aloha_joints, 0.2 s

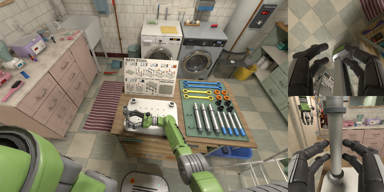R joints -16 -7 47 27 123 -93 4, 436 157 124, -4 100 0, 100 4 0, 28, tips 18 -22 146, 18 22 146, -18 22 146, -18 -22 146. L joints 78 -20 76 56 59 -146 125, 162 590 156, 0 -1 -100, 82 -58 0, 34, tips 18 25 147, 18 -25 147, -18 -25 147, -18 25 147. Torso joints 805. Base. Head 8 52. Camera 106 12 805, 61 8 -79, 14 -99 0
[1.367, -0.341, 1.319, 0.971, 1.027, -2.554, 2.188, 0.27, 0.018, 0.025, 0.147, 0.018, -0.025, 0.147, -0.018, -0.025, 0.147, -0.018, 0.025, 0.147, -0.274, -0.126, 0.819, 0.469, 2.155, -1.627, 0.065, 0.22, 0.018, -0.022, 0.146, 0.018, 0.022, 0.146, -0.018, 0.022, 0.146, -0.018, -0.022, 0.146, 0.805, 0.000, 0.000, 0.000, 0.137, 0.908]

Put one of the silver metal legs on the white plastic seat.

[1.367, -0.343, 1.321, 0.973, 1.027, -2.555, 2.188, 0.27, 0.018, 0.025, 0.147, 0.018, -0.025, 0.147, -0.018, -0.025, 0.147, -0.018, 0.026, 0.147, -0.273, -0.128, 0.821, 0.470, 2.156, -1.628, 0.065, 0.26, 0.018, -0.023, 0.146, 0.018, 0.025, 0.146, -0.018, 0.024, 0.146, -0.018, -0.025, 0.147, 0.805, 0.000, 0.000, 0.000, 0.137, 0.908]
